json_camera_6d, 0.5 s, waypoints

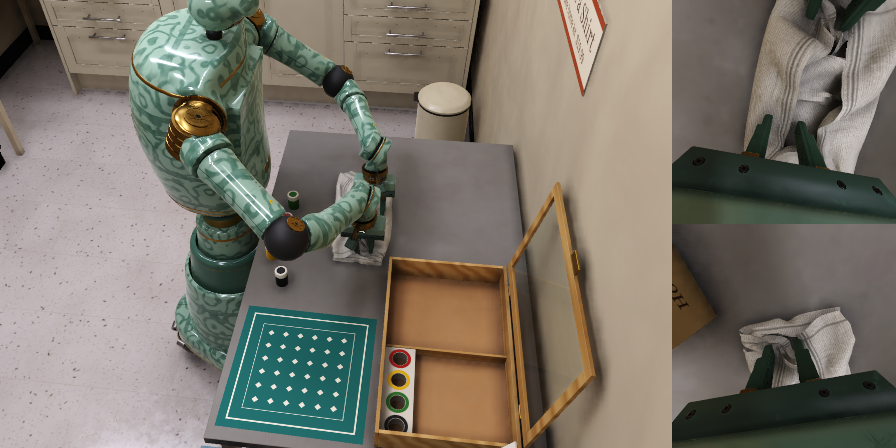R 73 62 1652, 5 59 81, -99 -9 12, 27. L 107 -28 1748, 2 81 58, -99 -5 11, 32. Base. Camera 1261, -1 -69 -72
{"right": {"position": [0.073, 0.062, 1.652], "rotation": [-0.147, 0.804, -0.577, -0.988, -0.092, 0.122], "gripper": 0.027}, "left": {"position": [0.107, -0.028, 1.748], "rotation": [-0.119, 0.583, -0.804, -0.993, -0.051, 0.110], "gripper": 0.032}, "base": [0.000, 0.000, 0.000]}

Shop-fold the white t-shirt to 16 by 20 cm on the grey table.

{"right": {"position": [0.073, 0.063, 1.652], "rotation": [-0.147, 0.804, -0.576, -0.988, -0.093, 0.123], "gripper": 0.012}, "left": {"position": [0.112, -0.028, 1.747], "rotation": [-0.119, 0.583, -0.804, -0.993, -0.051, 0.111], "gripper": 0.011}, "base": [0.000, 0.000, 0.000]}
